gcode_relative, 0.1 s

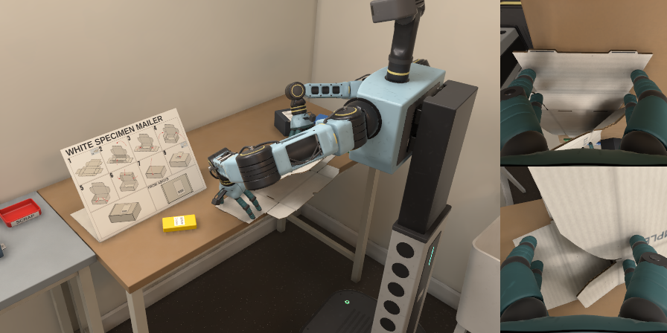R 396 -119 61, -43 19 -88, 35 93 3, 112, tips 19 -66 131, 19 65 131, -19 64 132, -19 -66 131. L 402 275 21, 0 -37 -93, 100 0 0, 112, tips 19 66 131, 19 -67 130, -19 -66 131, -19 66 131. Base. Camera -428 1284 991, 52 -67 -53, -78 -62 1

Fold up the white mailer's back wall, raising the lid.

T1 G91 G1 X5.6 Y-1.6 Z2.7 A0.6 B-3.1 C2.8 S98.4
T1 M100 (middle) 0.0 1.3 -1.0
T2 G91 G1 X0.0 Y0.0 Z0.0 A0.0 B0.0 C0.0 S102.1
T2 M100 (index) 0.0 1.0 0.1
